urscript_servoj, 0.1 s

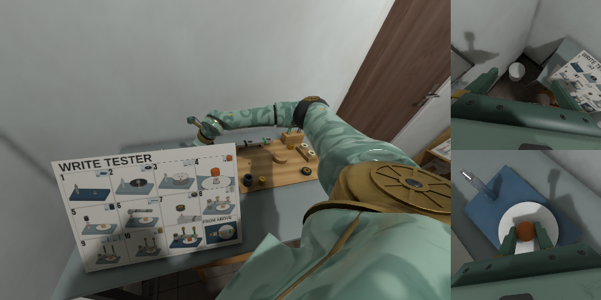R joints 87 59 -96 97 -121 54 4, 577 -290 61, 48 23 -85, 44 -90 1, 37. L joints 67 119 -17 130 -87 86 1, 320 391 409, 68 -9 -73, -8 -100 5, 110. Torso joints 358. Base. Head -43 41. Camera 121 -58 503, 56 -52 -65, -68 -73 0
servoj([1.5202, 1.0226, -1.6764, 1.6916, -2.1059, 0.9401, 0.0634]) # right
rq_move(169) # right
servoj([1.1685, 2.0804, -0.3036, 2.2766, -1.5142, 1.5025, 0.0088]) # left
rq_move(0) # left
set_torso([0.358])
set_base([0.000, 0.000, 0.0000])
set_head([-0.7460, 0.7088])

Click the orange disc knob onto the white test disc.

servoj([1.5060, 1.0159, -1.6775, 1.6817, -2.1088, 0.9264, 0.0678]) # right
rq_move(192) # right
servoj([1.1630, 2.0781, -0.3008, 2.2751, -1.5163, 1.5016, 0.0104]) # left
set_base([0.000, 0.000, 0.0002])
